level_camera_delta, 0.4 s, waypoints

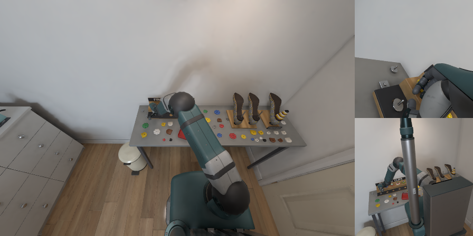R -202 756 651, -13 97 23, -49 -26 83, 5, tips 17 33 106, 18 62 108, 7 44 74. Base. Camera 802, 0 79 61, 100 0 0

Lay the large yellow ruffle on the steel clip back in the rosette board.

R512491499500501500523t498481503i497519502m500499499 B500500500
